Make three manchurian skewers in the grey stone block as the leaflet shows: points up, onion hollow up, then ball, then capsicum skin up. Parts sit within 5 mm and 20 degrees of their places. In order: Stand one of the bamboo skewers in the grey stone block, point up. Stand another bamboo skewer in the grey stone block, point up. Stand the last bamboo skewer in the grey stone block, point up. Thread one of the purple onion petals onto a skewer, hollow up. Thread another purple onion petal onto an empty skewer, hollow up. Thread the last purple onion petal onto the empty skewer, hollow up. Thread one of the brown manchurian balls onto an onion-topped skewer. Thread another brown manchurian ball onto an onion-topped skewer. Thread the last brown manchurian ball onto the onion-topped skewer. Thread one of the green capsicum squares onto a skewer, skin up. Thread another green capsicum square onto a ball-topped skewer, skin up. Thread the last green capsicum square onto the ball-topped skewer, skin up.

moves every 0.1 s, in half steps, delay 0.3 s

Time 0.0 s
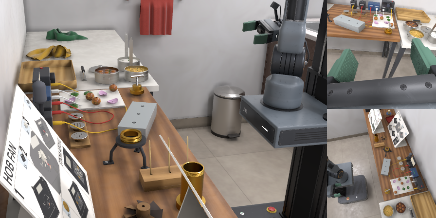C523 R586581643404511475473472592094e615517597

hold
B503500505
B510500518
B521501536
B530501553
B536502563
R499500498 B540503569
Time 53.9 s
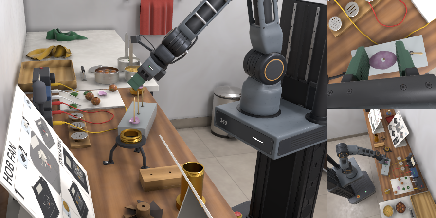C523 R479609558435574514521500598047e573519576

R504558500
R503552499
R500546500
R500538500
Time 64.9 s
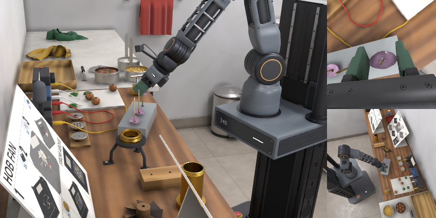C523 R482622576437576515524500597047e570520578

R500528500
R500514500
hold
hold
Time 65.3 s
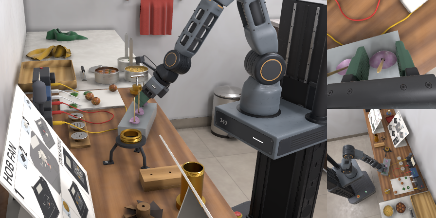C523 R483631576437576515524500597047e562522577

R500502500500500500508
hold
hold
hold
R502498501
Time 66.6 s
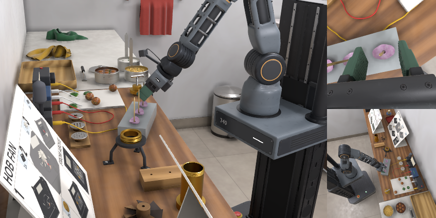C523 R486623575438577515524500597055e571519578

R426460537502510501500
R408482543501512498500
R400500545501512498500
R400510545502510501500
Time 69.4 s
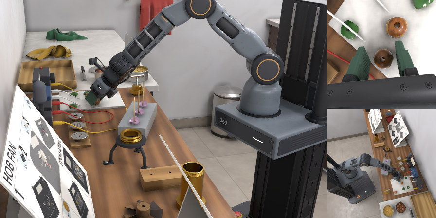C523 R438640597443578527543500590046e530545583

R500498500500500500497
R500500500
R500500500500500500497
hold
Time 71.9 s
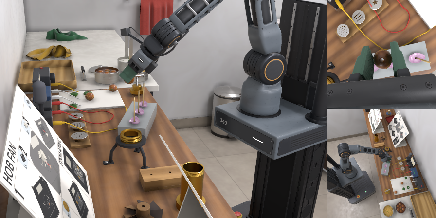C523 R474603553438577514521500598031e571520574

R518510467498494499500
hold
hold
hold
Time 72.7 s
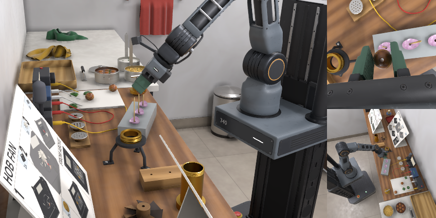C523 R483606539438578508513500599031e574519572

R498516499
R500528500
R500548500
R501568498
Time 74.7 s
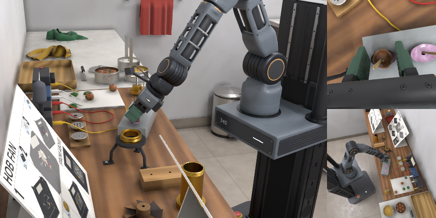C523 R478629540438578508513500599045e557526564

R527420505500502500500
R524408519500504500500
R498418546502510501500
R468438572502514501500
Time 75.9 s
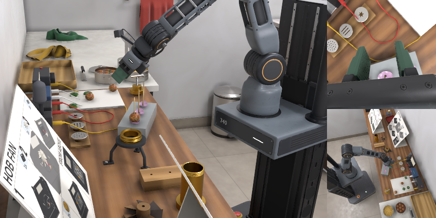C523 R464607569441578521533500594045e564522575

R434524581501516503500
R437534576501516503500
R440544571500514500500
R446550565500512500500
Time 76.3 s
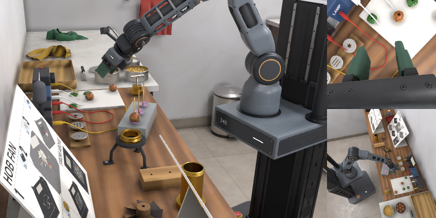C523 R449609587442576528544500590045e552527578

R453558558500510500500
R457562551500508500500
R464558539500508500500
R474550531500506500500
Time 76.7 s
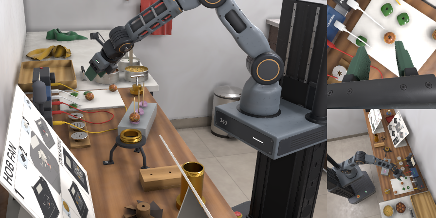C523 R437618601445577534552500585045e539535583

R485530517
R495512509
R500502500
hold
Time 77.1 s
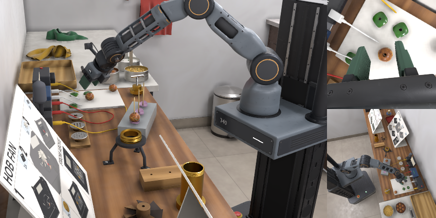C523 R431629609448577536556500583045e530545586

R498504499
R498520499
R498538499
R500546500498502499500
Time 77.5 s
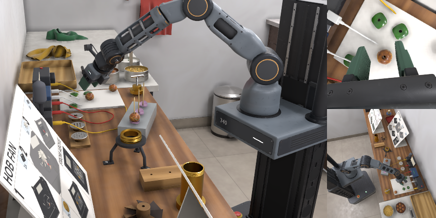C523 R430630609447577536556500583045e529546587

R500542500
R499524502500500500500
R500510500
hold
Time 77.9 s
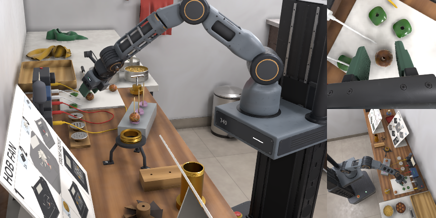C523 R430637609448577536557500582045e526550587

hold
R500498500500500500497
hold
hold
hold
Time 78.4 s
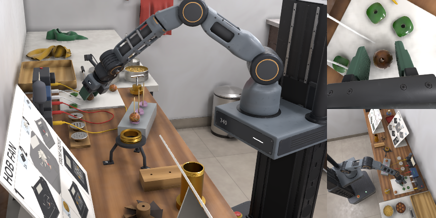C523 R430640609448577536557500582045e525551587

R500500500500500500497
hold
R498500499500500500497
hold
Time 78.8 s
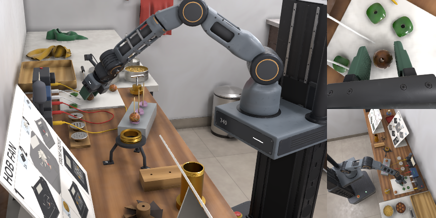C523 R430639609448577536557500582039e525551587

R500500500500500500497
hold
R500500500500500500497
R500500500
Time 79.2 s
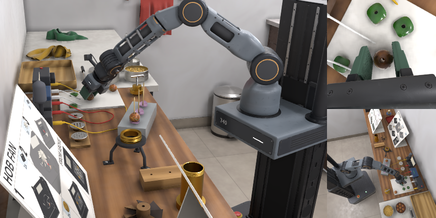C523 R430639609448577536557500582033e525551587

R501496498500500500497
R506472494
R511442490499498502500
R518414485501496503500
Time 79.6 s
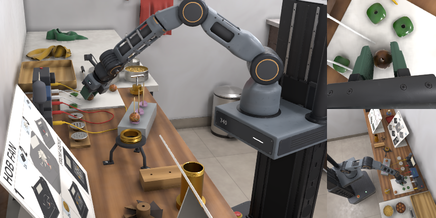C523 R430639609448577536557500582032e525551587

R524402480503496502500
R533398469503494502500
R544404459501492503500
R557418448501490503500
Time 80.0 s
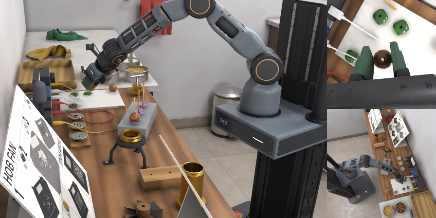C523 R433626607446576535555500583031e530544586

R568434438502488501500
R579458429501486498500
R585476423499484497500
R588492420498482496500
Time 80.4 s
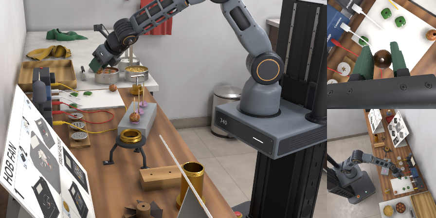C523 R443608598442575533550500587031e544531582

R589500419498482496500
R589504419499482497500
R589504416499480497500
R581508421499482497500
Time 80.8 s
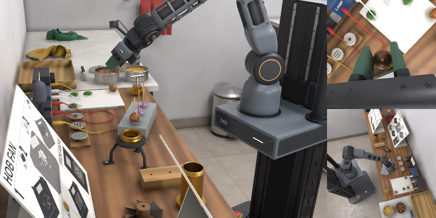C523 R460603582440576526539500592031e561523579

R573512427498484496500
R560516436498484496500
R546516448499486497500
R526510469
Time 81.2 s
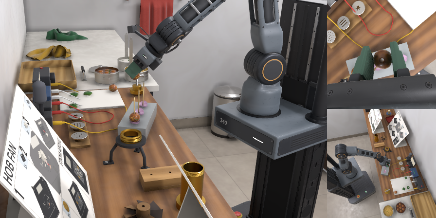C523 R478603566438576518527500596031e575519578

hold
hold
hold
R481506505
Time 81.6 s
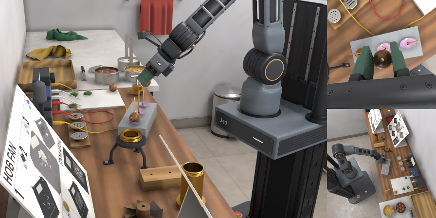C523 R486606558437577513520500598031e581518578

R464510509
R467514508
R486512503
R497516501
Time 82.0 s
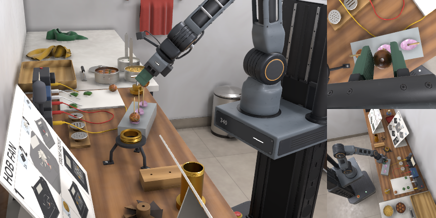C523 R483606558438577513520500598031e580518578

R500528500
R499550497
R501568494
R501572494
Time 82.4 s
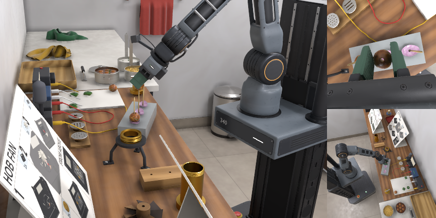C523 R480610559438577513520500598031e575519576

R500564496
R501552498
R500540500
R500522500
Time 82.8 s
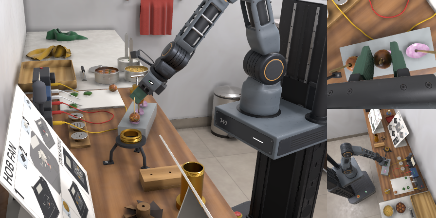C523 R480623558437577513520500598031e566521573

hold
hold
hold
hold
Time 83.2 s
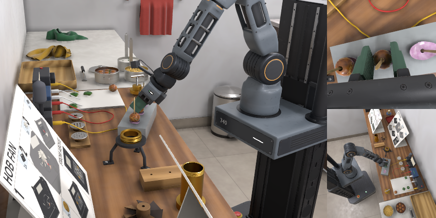C523 R480629558437577513520500598031e560524570

R500500500498500499515
hold
hold
hold
hold
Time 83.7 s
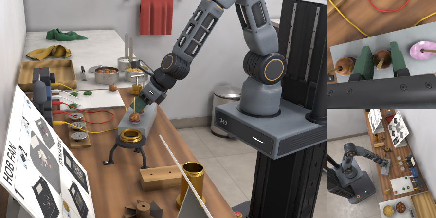C523 R480629558437577513520500598031e560524571

hold
R505488499
R514466497
R524438498500502500500
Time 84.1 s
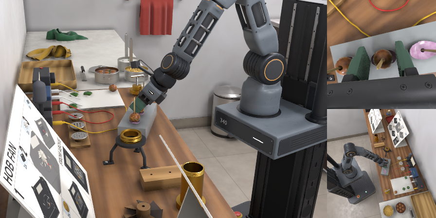C523 R481629558438577512520501598046e560524571

R531416507502508501500
R524412526500516500500
R509424550500526500500
R490448571499536497500
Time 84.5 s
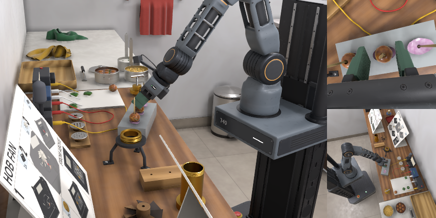C523 R483623558438577513521501598046e567521573

R475474579500540496500
R467490581500540496500
R462498582499538497500
R461500584500540500500
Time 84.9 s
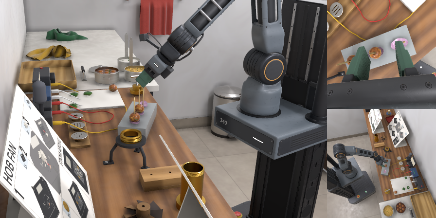C523 R486608567441577523537500593046e579518578

R461502584500540500500
R462502582502540501500
R461502584502540501500
R462502582502538501500
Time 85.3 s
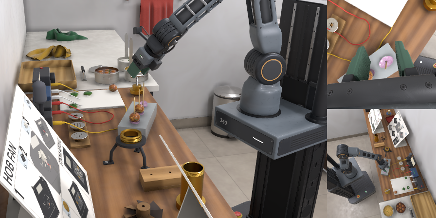C523 R478607583451579538561500579046e571519578

R462502582502540501500
R463502580502540501500
R463504580501538503500
R464508579502538504500
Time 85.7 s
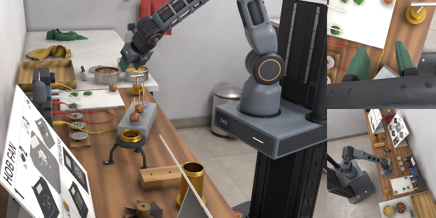C523 R470607600464579550581500559046e560523580

R464516579502538504500
R464528574501536503500
R467542574499534502500
R469556566500530500500
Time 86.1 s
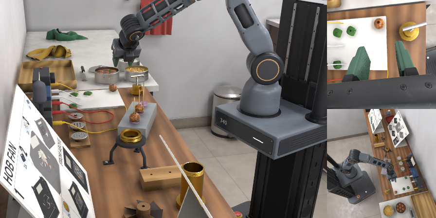C523 R462608617478578559594500534046e548529584

R474570554500526500500
R482572538500520500500
R490566524499514497500
R494548513
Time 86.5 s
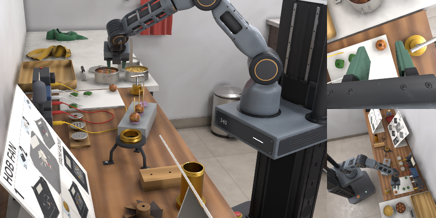C523 R455616632493578562600501510046e535540590

R497522505500502500500
hold
hold
hold
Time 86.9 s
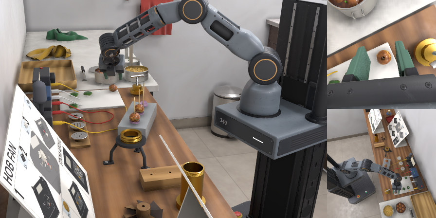C523 R453630637501578562600499499046e526551594

R498520496
R496540495
R498550496
R498540499
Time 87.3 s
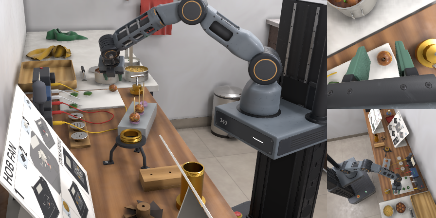C523 R453630638501578562600500498046e526551594

R501524498
R498510499
hold
hold
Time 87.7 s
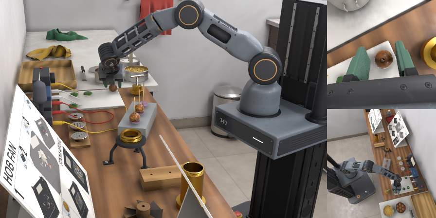C523 R452638637501578562600500498046e523555594

R500500500500500500497
hold
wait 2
R500498500500500500497
hold
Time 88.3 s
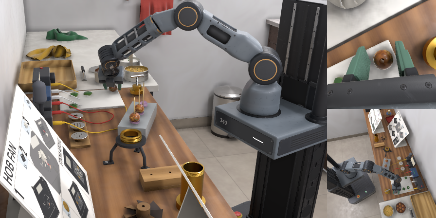C523 R452640637501578563600500498046e523556594

R500500500500500500497
hold
R500500500500500500497
hold
